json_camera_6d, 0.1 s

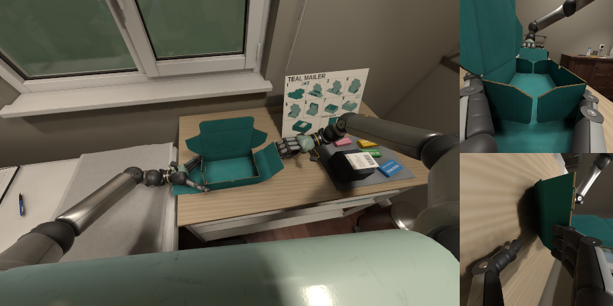R 227 4 739, -88 38 29, -45 -45 -77, 50, tips 0 -35 145, 23 33 147, 0 33 147, -23 33 146. L -101 82 704, 99 -12 4, 12 82 -56, 126, tips 0 82 142, 23 -93 138, 0 -88 139, -23 -87 139. Base. Head -5 55. Camera 670, 0 -57 -82
{"right": {"position": [0.227, 0.004, 0.739], "rotation": [0.160, 0.811, -0.563, -0.451, -0.448, -0.772], "gripper": 0.050, "thumb": [0.000, -0.035, 0.145], "index": [0.023, 0.033, 0.147], "middle": [0.000, 0.033, 0.147], "ring": [-0.023, 0.033, 0.146]}, "left": {"position": [-0.101, 0.082, 0.704], "rotation": [-0.034, -0.556, -0.830, 0.120, 0.823, -0.556], "gripper": 0.126, "thumb": [0.000, 0.082, 0.142], "index": [0.023, -0.093, 0.138], "middle": [0.000, -0.088, 0.139], "ring": [-0.023, -0.087, 0.139]}, "base": [0.000, 0.000, 0.000], "head": [-0.087, 0.961]}

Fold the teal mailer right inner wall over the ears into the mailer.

{"right": {"position": [0.213, 0.007, 0.737], "rotation": [0.160, 0.811, -0.564, -0.451, -0.448, -0.772], "gripper": 0.050, "thumb": [0.000, -0.035, 0.145], "index": [0.023, 0.033, 0.147], "middle": [0.000, 0.033, 0.147], "ring": [-0.023, 0.033, 0.146]}, "left": {"position": [-0.100, 0.084, 0.705], "rotation": [-0.061, -0.556, -0.829, 0.117, 0.821, -0.559], "gripper": 0.126, "thumb": [0.000, 0.069, 0.148], "index": [0.023, -0.087, 0.141], "middle": [0.000, -0.082, 0.143], "ring": [-0.023, -0.074, 0.145]}, "base": [0.000, 0.000, 0.000], "head": [-0.085, 0.961]}
